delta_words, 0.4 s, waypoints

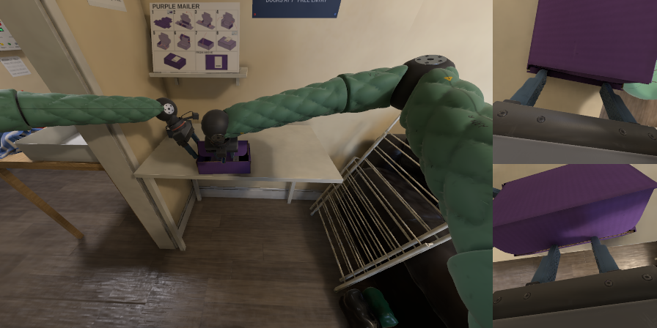R -87 383 546, -1 86 51, 100 0 3, 50. L -222 415 632, 44 90 1, 2 1 -100, 85. Base. Camera 496, 0 62 79, 100 0 0

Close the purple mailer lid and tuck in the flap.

R down 24 away 14 tipnear 18 L down 10 tipleft 1 open 1 B500500500
